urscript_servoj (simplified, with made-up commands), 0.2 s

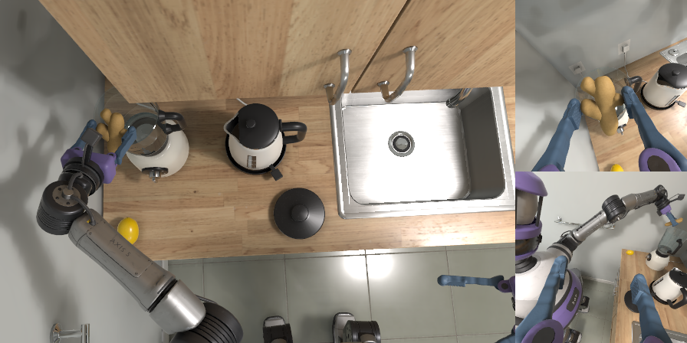R joints 91 25 -25 100 -56 87 9, 329 -69 544, -19 89 -41, 97 10 -22, 100. L joints 129 10 121 47 84 69 -67, 692 521 420, 77 -17 -62, -21 -98 0, 64. Torso joints 288. Camera 456 246 1247, 17 -2 -99, -5 -100 1
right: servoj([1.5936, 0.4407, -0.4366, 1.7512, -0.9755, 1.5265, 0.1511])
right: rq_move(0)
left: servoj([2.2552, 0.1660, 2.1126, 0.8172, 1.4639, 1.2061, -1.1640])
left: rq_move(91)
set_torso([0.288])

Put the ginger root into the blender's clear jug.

left: servoj([2.1514, 0.2329, 2.1057, 0.5830, 1.4492, 1.2071, -1.0157])
left: rq_move(116)
